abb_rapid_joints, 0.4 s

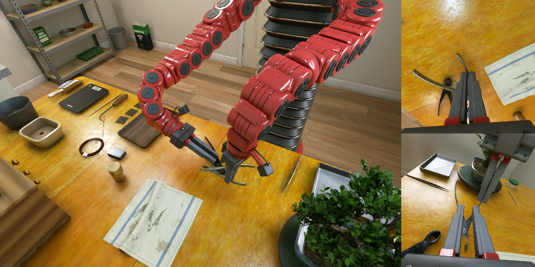R joints 24 22 -5 3 62 -32 62, 677 -31 146, 2 93 -37, 97 7 22, 14. L joints 18 29 -17 3 5 -31 -90, 713 42 135, 3 -15 -99, 96 -28 8, 3. Torso joints 668. Camera 1035 184 679, -57 -41 -71, -52 85 -7
T_ROB_R: MoveAbsJ [23.5,22.3,-5.2,3.0,62.0,-32.3,61.8], vmax, fine, tool0;
T_ROB_R: g_MoveTo 14.4;
T_ROB_L: MoveAbsJ [18.0,28.6,-17.4,2.5,5.3,-30.6,-89.7], vmax, fine, tool0;
T_ROB_L: g_MoveTo 2.6;
Set_torso [668.2];

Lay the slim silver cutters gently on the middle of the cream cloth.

T_ROB_R: MoveAbsJ [23.6,22.2,-5.5,3.1,61.7,-32.1,62.2], vmax, fine, tool0;
T_ROB_L: MoveAbsJ [14.9,29.2,-15.4,1.8,6.6,-30.3,-92.0], vmax, fine, tool0;
T_ROB_L: g_MoveTo 0.0;
